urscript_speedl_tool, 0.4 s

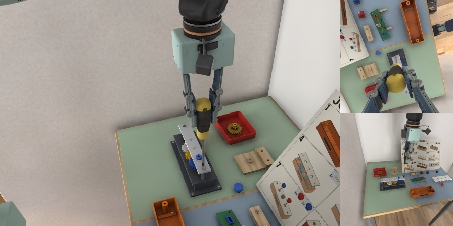R 38 402 472, 0 100 0, -98 0 -22, 31. Base. Camera 652, -5 64 77, 100 7 0

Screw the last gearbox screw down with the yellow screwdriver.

speedl(in_tool([0.004, 0.000, -0.001, 0.01, 0.00, -2.02]), a=5)
rq_move(209)
set_base([0.000, 0.000, 0.000])
